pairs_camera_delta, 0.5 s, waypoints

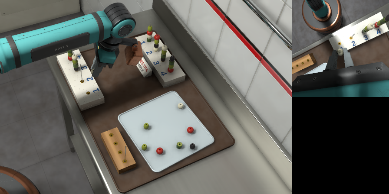R -172 -90 1301, -40 62 67, -22 -78 59, 19. Camera 1132, 5 -61 -79

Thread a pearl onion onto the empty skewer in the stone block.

position x=-38 y=-45 z=+12 rotation rx=+0.3 ry=-0.1 rz=+0.2 grip=-1
